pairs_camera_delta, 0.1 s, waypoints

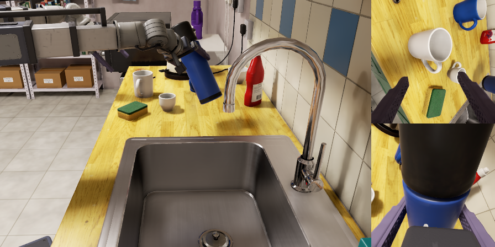R 32 -200 1094, 47 16 87, 85 -35 -40, 73. L -260 -237 1297, 67 71 24, 72 -54 -43, 80. Camera 1405, 0 -90 -43

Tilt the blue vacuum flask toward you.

R: position x=-31 y=+35 z=-5 rotation rx=-12.2 ry=-5.8 rz=-5.8 grip=-10 | L: position x=+47 y=+6 z=-67 rotation rx=-4.7 ry=+13.6 rz=-1.6
